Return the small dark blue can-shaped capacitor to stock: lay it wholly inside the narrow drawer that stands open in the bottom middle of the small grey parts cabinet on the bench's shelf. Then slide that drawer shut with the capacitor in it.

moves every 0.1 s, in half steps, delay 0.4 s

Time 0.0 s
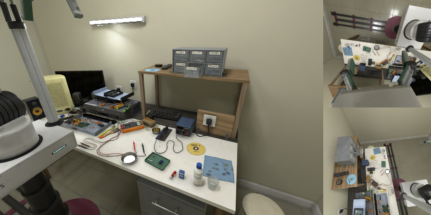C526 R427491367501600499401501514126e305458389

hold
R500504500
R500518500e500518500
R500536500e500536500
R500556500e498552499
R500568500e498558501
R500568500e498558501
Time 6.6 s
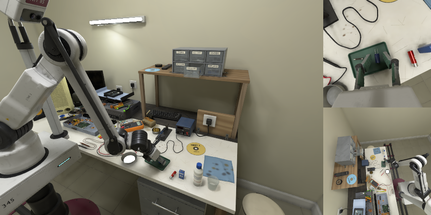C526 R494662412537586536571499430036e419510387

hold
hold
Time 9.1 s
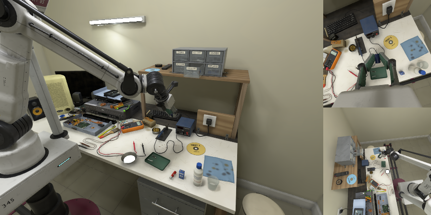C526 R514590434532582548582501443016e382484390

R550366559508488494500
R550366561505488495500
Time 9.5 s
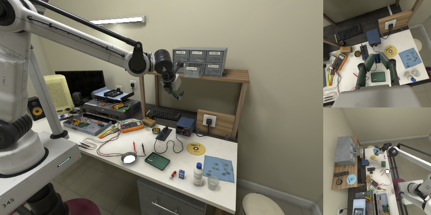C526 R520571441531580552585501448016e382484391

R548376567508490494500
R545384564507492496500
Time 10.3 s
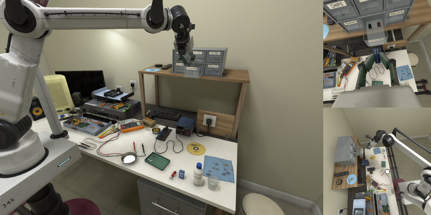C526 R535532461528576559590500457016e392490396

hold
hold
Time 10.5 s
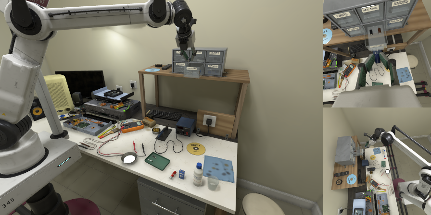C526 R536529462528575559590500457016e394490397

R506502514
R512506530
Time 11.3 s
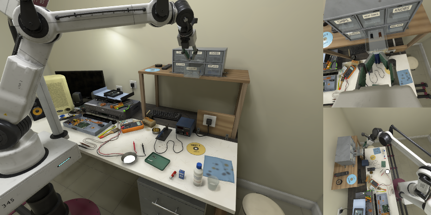C526 R539530469528575560590500457016e398494400

R529564568498500501500
R521574545496500501500
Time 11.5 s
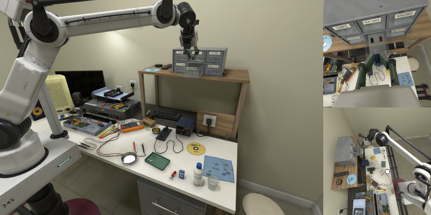C526 R543531477528575560590500457016e403498404

R513578527
R508576517496500501500
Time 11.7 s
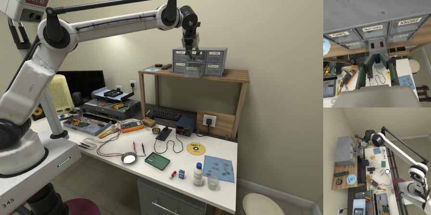C526 R547536486528576559590500457016e408503408

R503568511
R503554505
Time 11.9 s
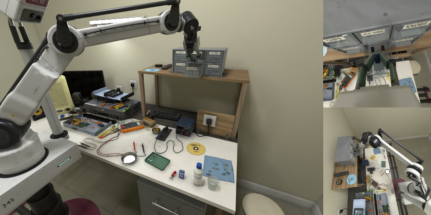C526 R548542489527577558590500457016e411507410

R501542502
R500532500
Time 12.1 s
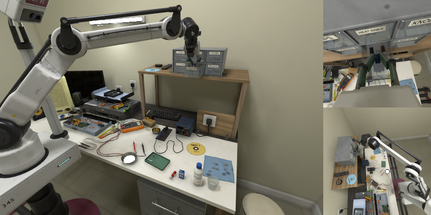C526 R549546490527577558590500457016e412508411

R500522500
hold
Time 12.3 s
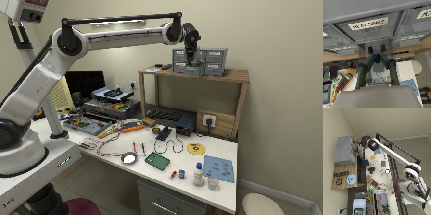C526 R549552491527577557590500457016e412508411

R500504500499500502500
hold
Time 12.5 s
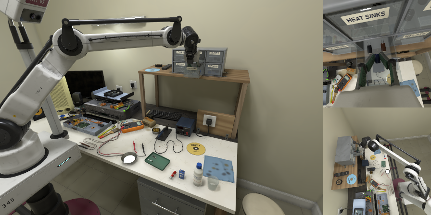C526 R549554491527577557590500457016e412508412

hold
hold
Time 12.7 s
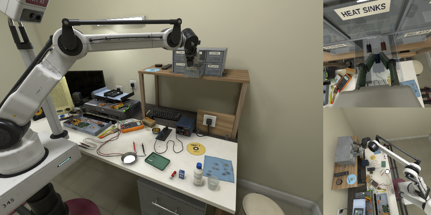C526 R549555491527577557590500457016e412508412

R501500498500500500510
R501500498500500500508
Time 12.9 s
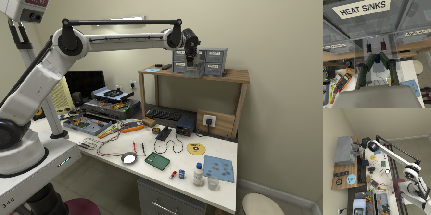C526 R549556491527578557590500457016e412508412

hold
R500500500
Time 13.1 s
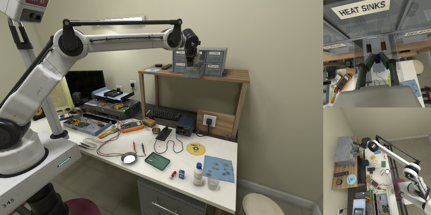C526 R549555491527578557590500457016e412508412

R500498500
R498484499
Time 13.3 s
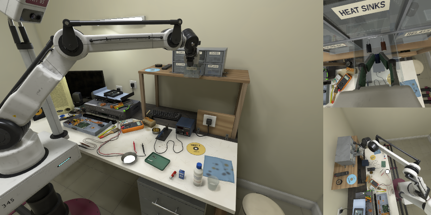C526 R549556491527578557590500457024e412508412

R497464495
R494438490501502498500
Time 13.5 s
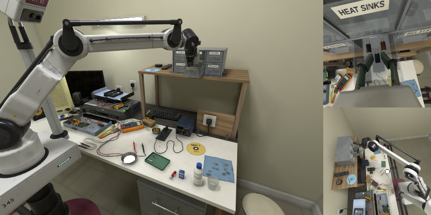C526 R549556491527578557590500457024e412508412

R492418483
R486400469505502497500
R476396452509500496490
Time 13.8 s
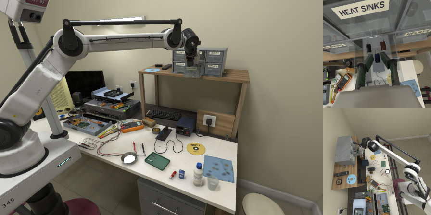C526 R549553491527578557590500457024e412508412

R463412423514500494500
R452440402519500491484
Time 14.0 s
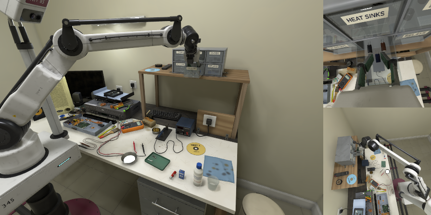C526 R549549490527578557590500457024e411507411

R449484393524500490500
R449524397526500488495
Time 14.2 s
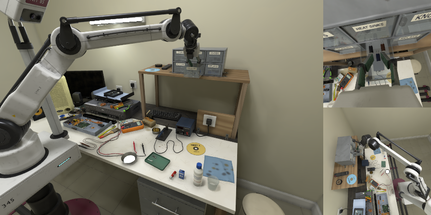C526 R548542488528577557590500457024e409505409

R464564428524500488500
R480590459522500489500
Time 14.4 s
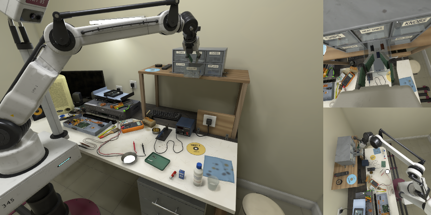C526 R545534482529574560590500457009e403498404

R494588486517500492500
R501574498512498495500
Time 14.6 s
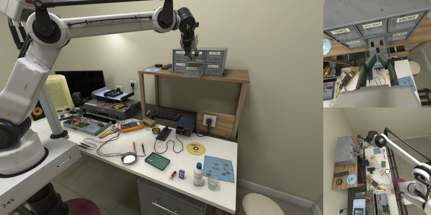C526 R540534471532568566590500456000e396492399

R499544502
hold
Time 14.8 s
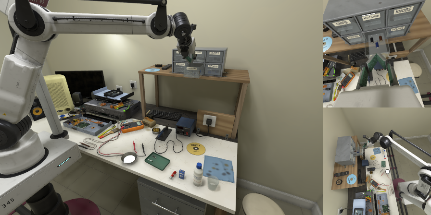C526 R538538467534563569590500456000e392489396

hold
R500502500
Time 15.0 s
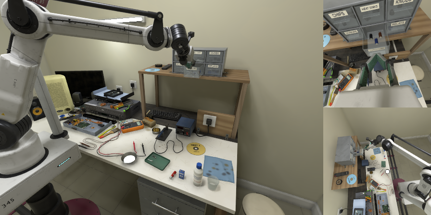C526 R537546467536559572590500456000e392489395

hold
hold
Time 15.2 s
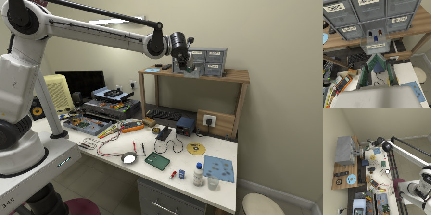C526 R537549467536557574590500457000e393490395

R506500510
R511502520
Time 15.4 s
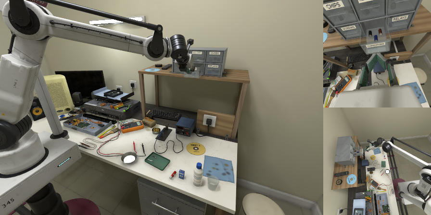C526 R537550467535557574590500457000e393490395

R516502531
R520502541
R526500551
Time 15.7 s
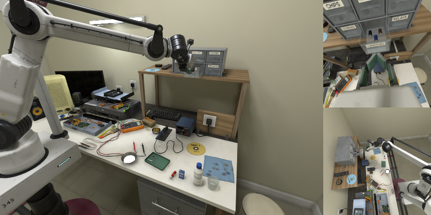C526 R538550467535557574590500457000e393490395

R529500562500502500500
R535500570
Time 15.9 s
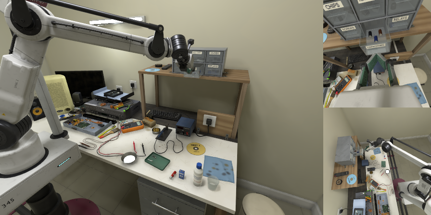C526 R539550470535558574590500457000e394491396

R535500576
R537500577
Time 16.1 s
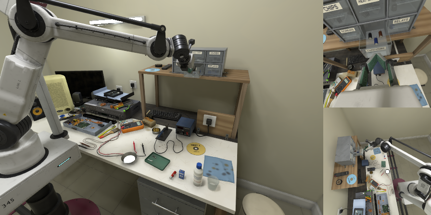C526 R541550474535558574590500457000e396492398

R534500572
R527502559
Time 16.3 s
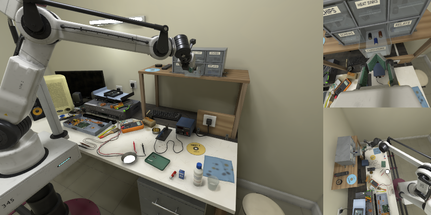C526 R544550479536558573590500457000e399494400

R523502546
R516500533
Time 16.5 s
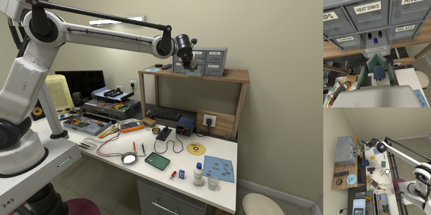C526 R546550484536558573590500456000e402497403

R513500528
R510500524
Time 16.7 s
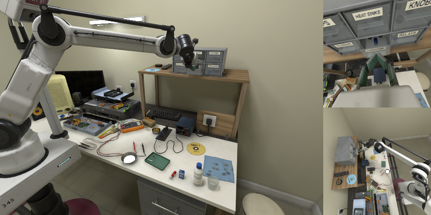C526 R548550489536558573590500456000e405500405

R509500519
R506500514
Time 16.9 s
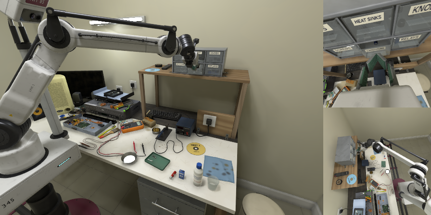C526 R550550493536558573590500456000e407502407

R504500507
hold
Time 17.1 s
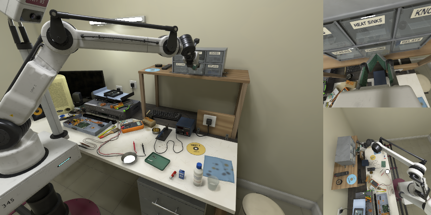C526 R551550494536558573590500456000e408503408

hold
hold
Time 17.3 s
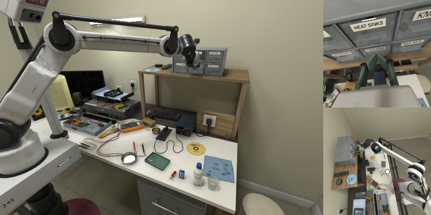C526 R551550495536558573590500456000e408504408

R494500490499500502497
R488496474497498503516
R476488450491498504500
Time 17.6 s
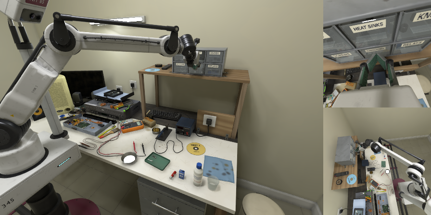C526 R552550495536558573590500456000e409504408

R469480431486498506540
R463474423481500509531
R463472423480500511537
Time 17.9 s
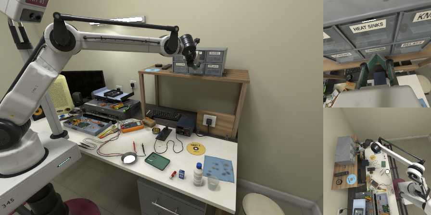C526 R551550495535558573590500456000e408503408

R464470426478500511500
R469472431481500509517
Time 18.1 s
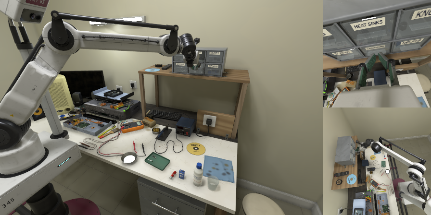C526 R549549491534560572590500457023e406501406

R476478446483500508500
R481484462488500505500
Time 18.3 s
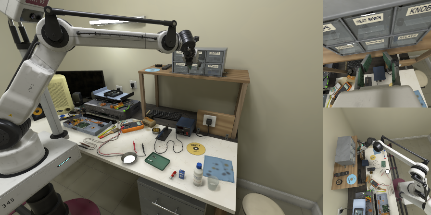C526 R547547485533564569590500457052e403498404

R487492478
hold
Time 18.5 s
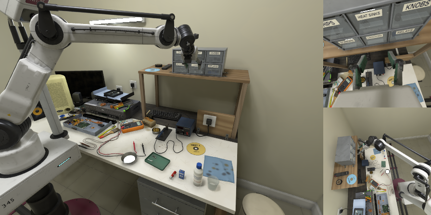C526 R544544479531569565590500457069e401496402

hold
hold
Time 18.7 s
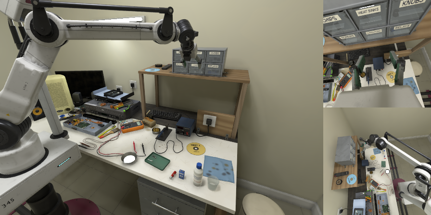C526 R541542474529573562590500457076e400495401

hold
hold
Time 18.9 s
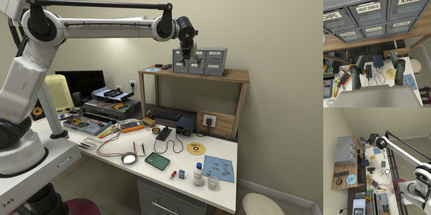C526 R541542473529574561590500457076e399495401

hold
hold
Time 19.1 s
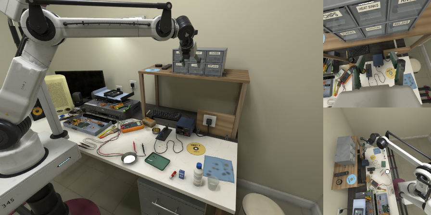C526 R541542473529574561590500457076e399495401

hold
hold
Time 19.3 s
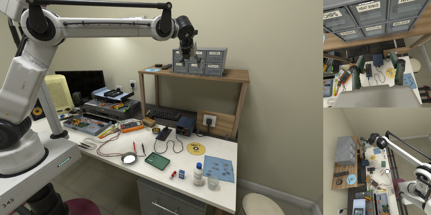C526 R541542473529574561590500457076e399495401

hold
hold
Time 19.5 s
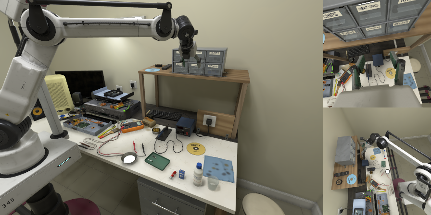C526 R541542473529574561590500457076e399495401

hold
hold
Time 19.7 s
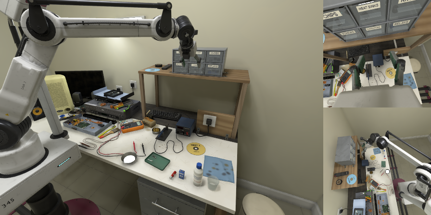C526 R541542473529574561590500457076e399495401

done
